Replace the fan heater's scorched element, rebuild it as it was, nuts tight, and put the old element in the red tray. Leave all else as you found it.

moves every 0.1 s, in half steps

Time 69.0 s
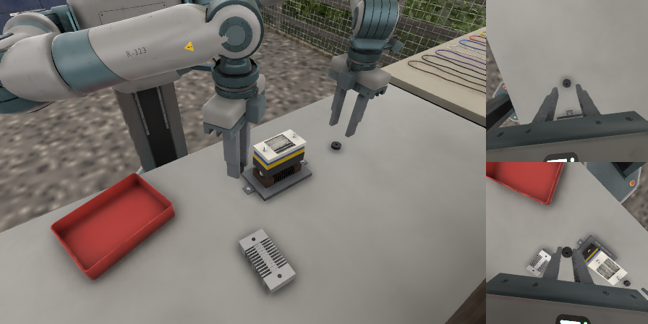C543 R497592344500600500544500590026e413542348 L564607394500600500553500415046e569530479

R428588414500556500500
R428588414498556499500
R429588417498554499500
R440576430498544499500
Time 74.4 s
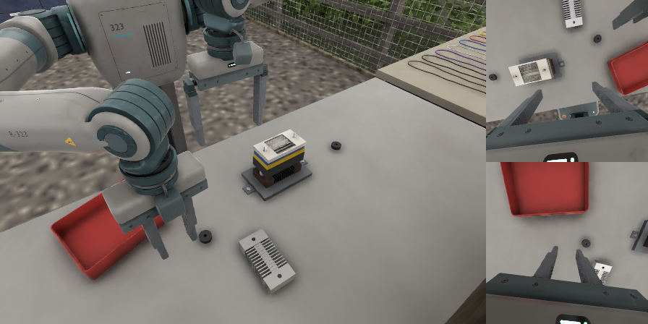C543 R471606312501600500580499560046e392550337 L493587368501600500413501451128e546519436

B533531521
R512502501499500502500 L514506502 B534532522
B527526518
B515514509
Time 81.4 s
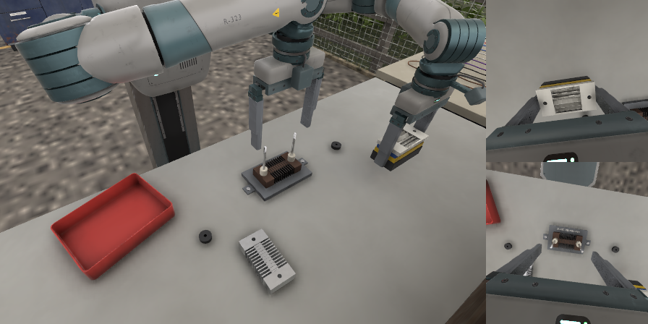C543 R521590368500600500584500554128e440534343 L592609373500600500416500446110e585539458

hold
R496524501
R496554501
R496590501
R496610501e503562488 L498496499
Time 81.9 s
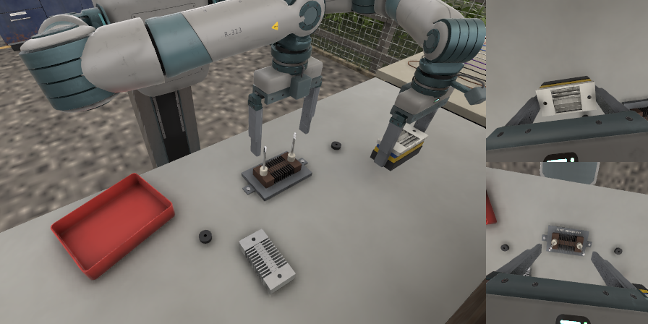C543 R521596368500600500584500554128e440539342 L592609373500600500416500446110e585539458

R495610503
R495598503500500500494
R495580503
R498564501
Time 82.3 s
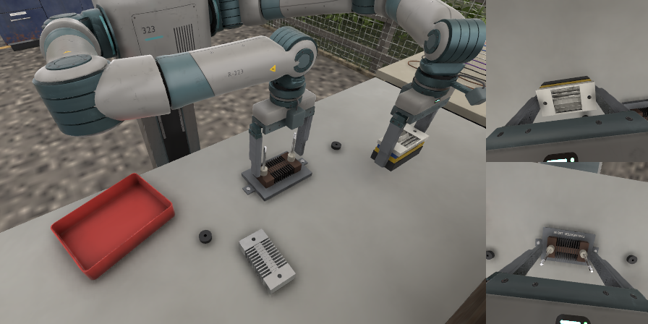C543 R520613368500600500584500554122e440547340 L592609372500600500416500446110e585540458

R498544501
hold
hold
R498500501500500500478
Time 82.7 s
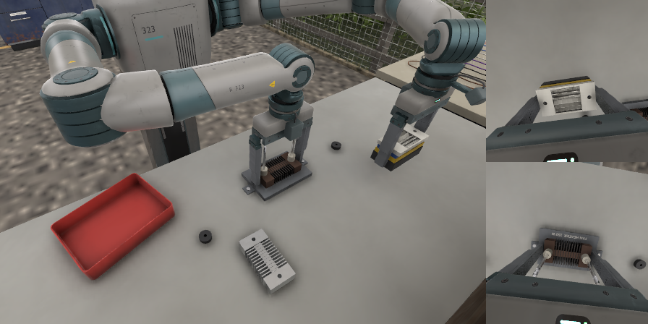C543 R520619368500600500584500554122e440551340 L592609372500600500416500446110e585540458

hold
hold
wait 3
R496474501
R496452501
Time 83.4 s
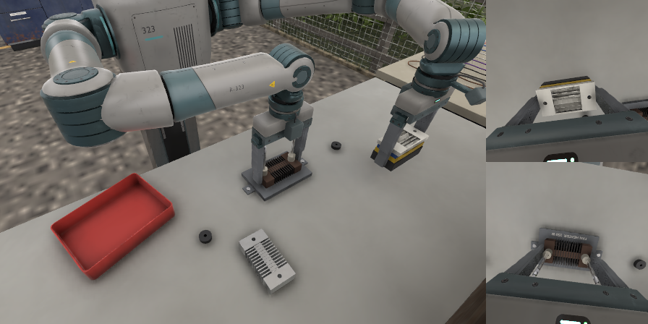C543 R520619368500600500584500554110e440551340 L592609372500600500416500446110e585540458

R498426499
R498414501
R498408501e500450508
R498408501e499446510
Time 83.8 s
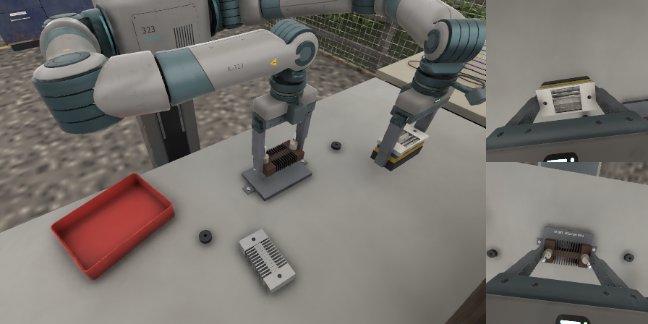C543 R520607368500600500584500554110e440545341 L592609373500600500416500446110e585540458

R496410501
R496410501
R492412498
R483418493501498498500
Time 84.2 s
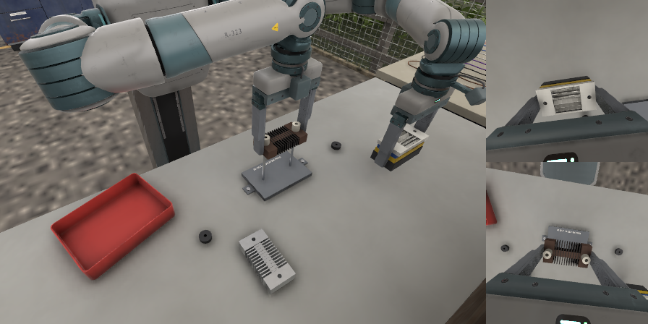C543 R520593368500600500584500554110e440536343 L592609373500600500416500446110e585540458

R451436481501496498500
R416458467500492500500e426484466
R384480454500490500500e397498451
R367492447500488500500e380508447
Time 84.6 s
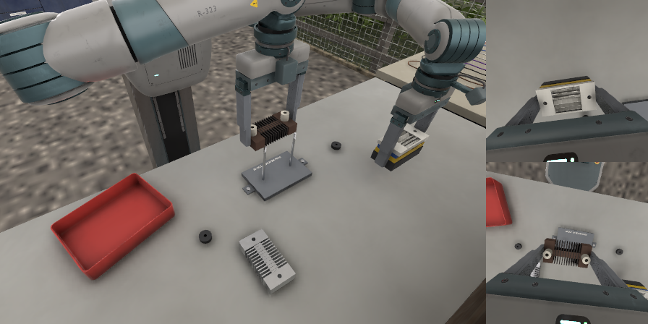C543 R510585364500600500582500557110e430533339 L592609372500600500416500446110e585539458

R360500443500488500500e369518448 L496496501
R360506443499488502500e365518455
R360514443501488502500e363526461
R359524445501488502500e364534467
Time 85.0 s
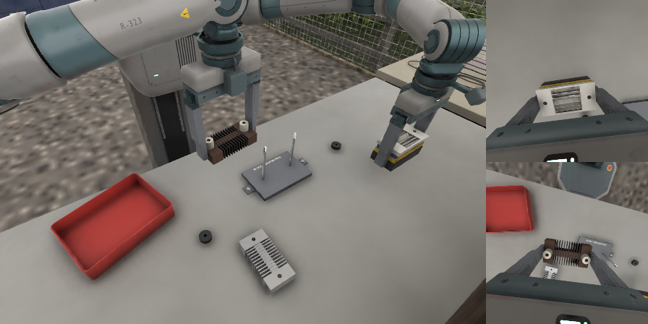C543 R489586356501600500578500562110e409535331 L592609372500600500416500446110e585540458

R361534446501488502500e360542473
R363542446500490500500e362546481
R365546447500490500500e362548490
R367548447500490500500e362548498
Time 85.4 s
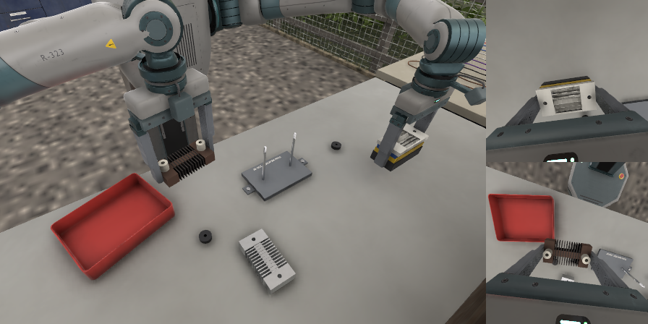C543 R467593347501600500574499567110e386542328 L592609372500600500416500446110e585540458

R367548447499488502500e362544506
R369550448499488502500e360544514
R369548448499488502500e366544522
R374546451500490500500e370540529
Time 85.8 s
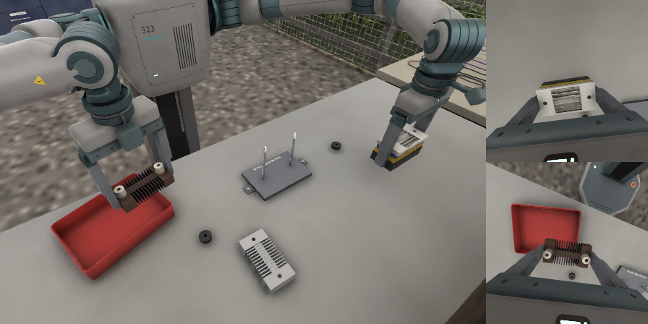C543 R446601339501600500570500572110e363549330 L592609372500600500416500446110e585540458

R393538459500492500500
R417530469500494500500
R449518482
R475506493499498502500
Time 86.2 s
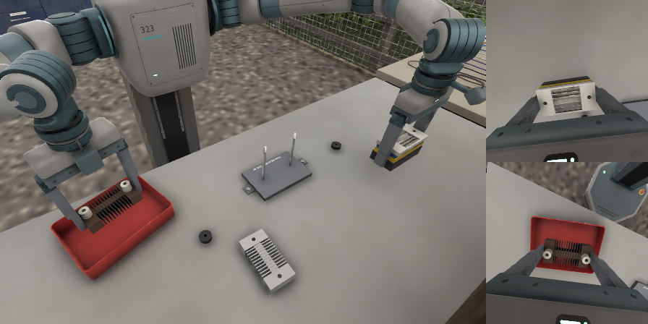C543 R432607333501600500567499574110e347553335 L592609372500600500416500446110e585540458

hold
hold
hold
hold
hold
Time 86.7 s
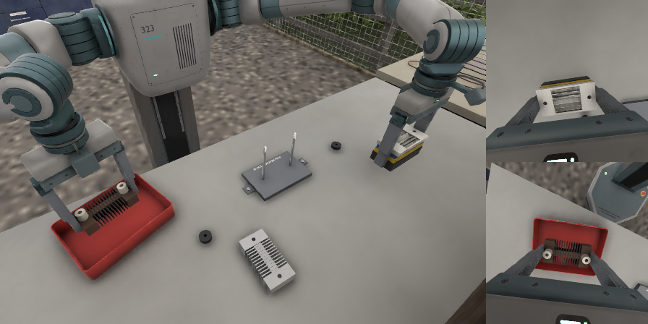C543 R430607333500600500566500575110e347553335 L592609372500600500416500446110e585540458

hold
R503496505
hold
hold
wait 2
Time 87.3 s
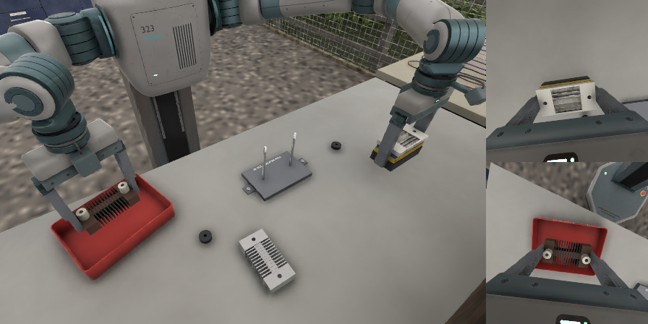C543 R431607333500600500566500575110e347553335 L592609372500600500416500446110e585540458

R499520502
R499542502
R499560502
R499562502
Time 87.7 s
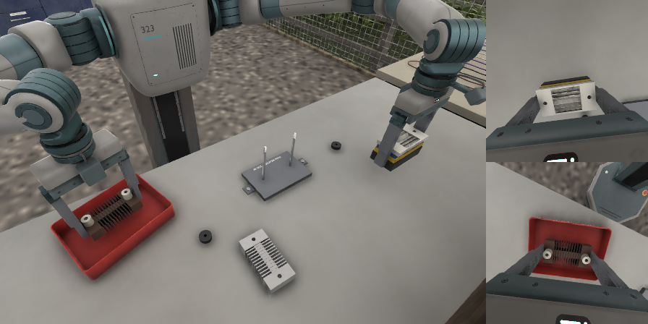C543 R431614333500600500566500575110e347556335 L592609372500600500416500446110e585540458

R499552502
R499538504
R499520504
hold
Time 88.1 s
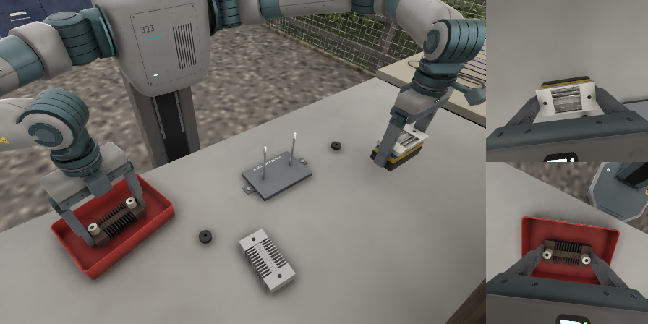C543 R431621333500600500566500575110e346559335 L592609372500600500416500446110e585540458

R499500502
hold
hold
R499498502500500500513
hold
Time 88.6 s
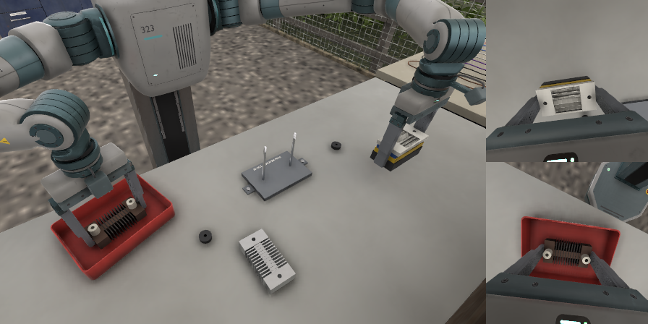C543 R431621333500600500567500575123e346560335 L592609372500600500416500446110e585540458

hold
hold
R499484502
R499458502
R506428500500504500500e514464495
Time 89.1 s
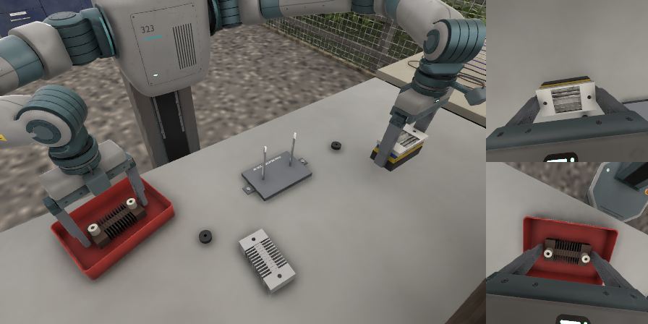C543 R431618333500600500567500575123e346559335 L592609372500600500416500446110e585540458

R517406498500512500500
R548412490500532500500
R586440480500558500500
R620472470500582500503
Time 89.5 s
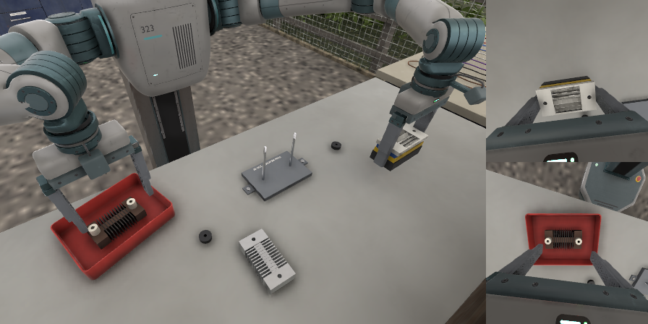C543 R439606331500600500580499560123e353552333 L592609372500600500416500446110e585540458

R640492463500594500500
R649500464498600499500e648484474
R649500464498602499500
R649502464496602499500
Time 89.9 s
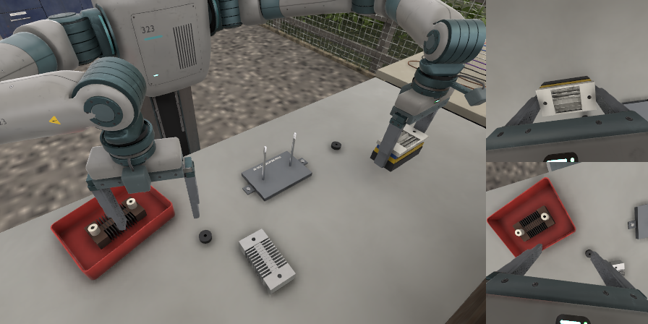C543 R462605324500600501599500510126e375550328 L592609372500600500416500446110e585540458

R649504464498602499500
R649508464498602499500
R649512462498602499500
R647516461496602499500e655498523
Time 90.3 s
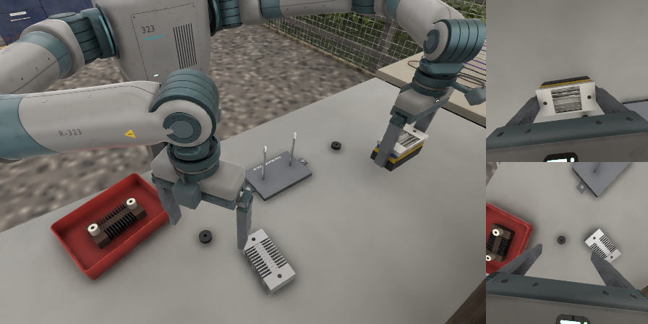C543 R486607317499600501590501456126e399549327 L592609372500600500416500446110e585540458

R647518463496600499500
R633518468496592499500
R611516472498576499500
R576512479498554499500
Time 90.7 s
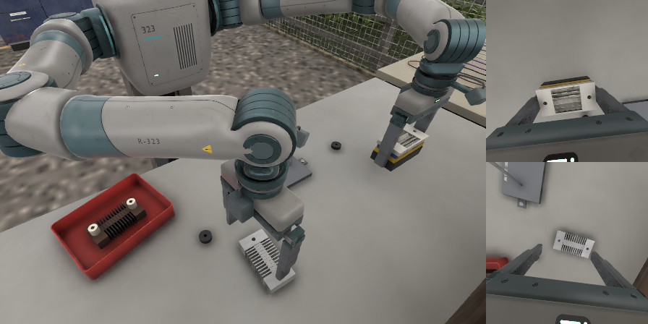C543 R506610312499600501559501419126e422549332 L592609372500600500416500446110e585539458

R541506486
R516502494497514497500
hold
hold
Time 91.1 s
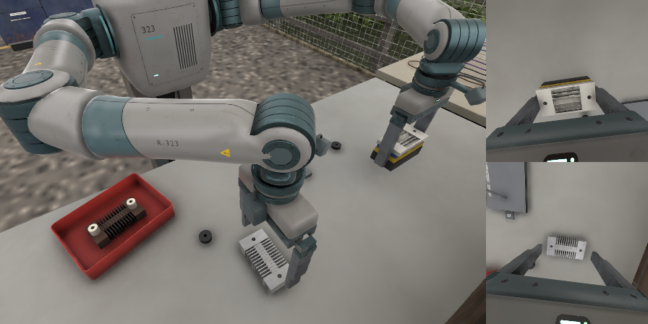C543 R510610311500600500551500414126e428549335 L592609372500600500416500446110e585539458

hold
R498498501500500500500
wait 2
R495512503
R495528503
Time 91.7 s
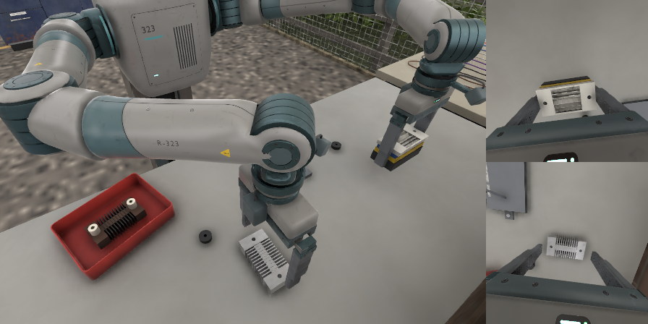C543 R510611311500600500551500414126e428550334 L592609373500600500416500446110e585540458

R495544503
R495550503500500500496
R497548503
R495542503e502520501
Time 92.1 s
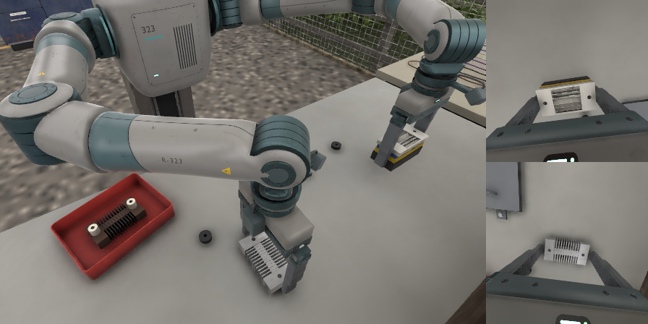C543 R510619311500600500551500414122e428554334 L592609372500600500416500446110e585540458

R495528503
R496514501
hold
R498500501500500500478
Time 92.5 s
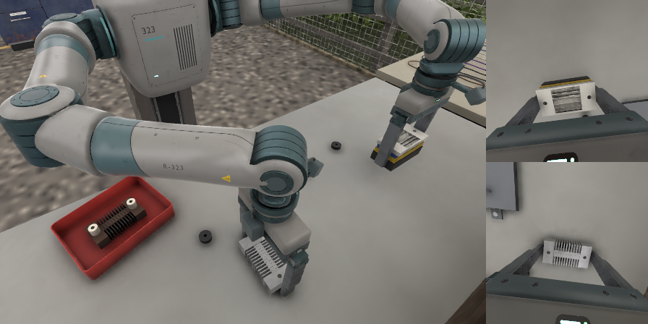C543 R510622311500600500551500414116e427555334 L592609372500600500416500446110e585540458

hold
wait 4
R497474503
R498446508500504500500
R502410523500516500500
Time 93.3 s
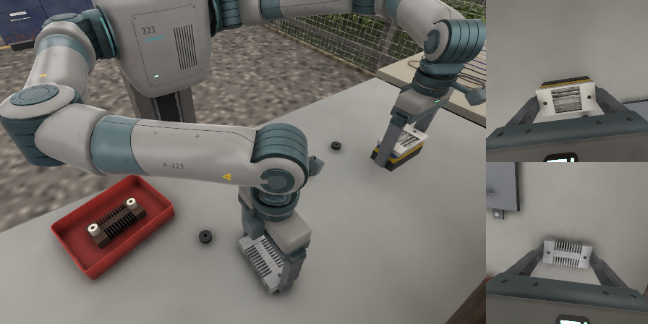C543 R510620311499600500551500414110e427554334 L592610372500600500416500446110e585540458

R504388545500532500500
R508378562500546500500
R509378575500554500500e512432516
R511382582500560500500e516432519
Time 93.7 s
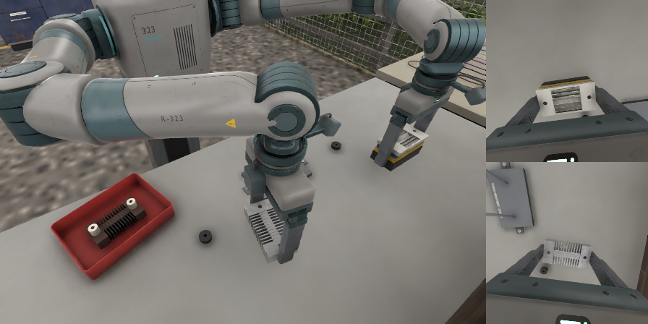C543 R511602319500600500532500405110e428545335 L592609372500600500416500446110e585540458

R511392588500564500500e517434521
R512416592500568500500e519446522
R512440594500572500500
R513466597500574500500
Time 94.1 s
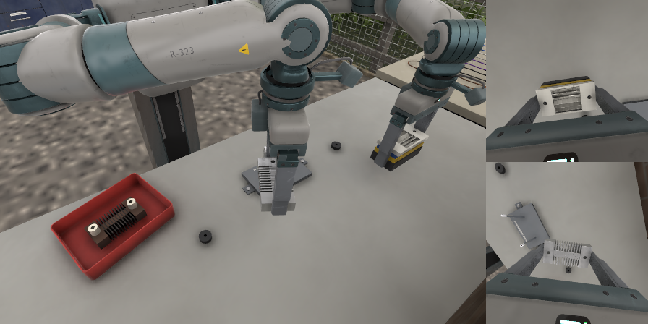C543 R514588333500600500496499400110e430535338 L592609373500600500416500446110e585540458

R513482599500574500500
R513492599500574500500
R513496599500574500500
R513498597500574500500e528484520
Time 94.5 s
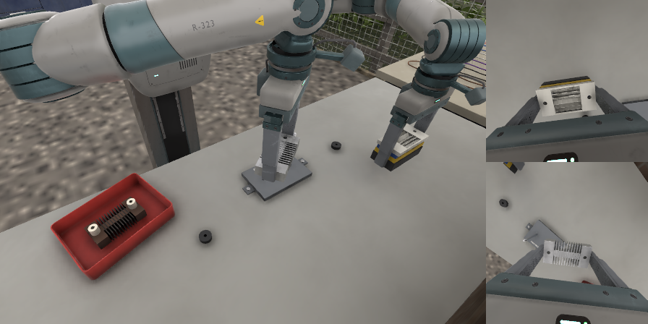C543 R517586348500600499457499410110e433532340 L592609372500600500416500446110e585540458

R513498597500574500500e529480522
R512498592501572498500
R510502586501566498500
R507512566501550498500
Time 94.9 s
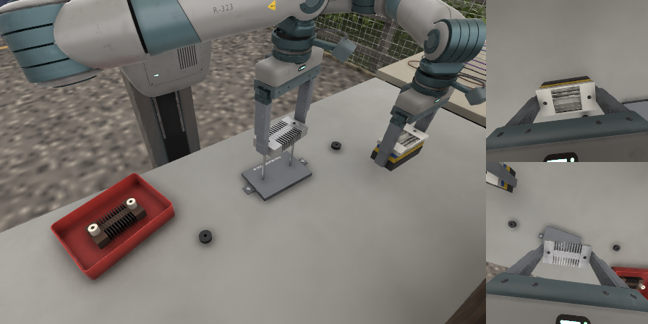C543 R520587363500600499425499434110e437528344 L592609373500600500416500446110e585540458

R503520544502534501500
R500520523
hold
hold
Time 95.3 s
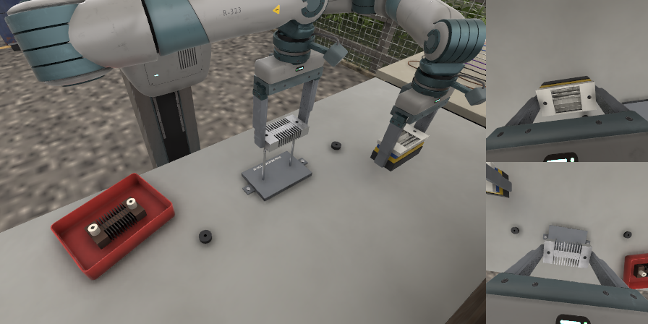C543 R521590368499600500416500445110e440529345 L592609372500600500416500446110e585540458

hold
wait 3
R496496501
R494496498
hold
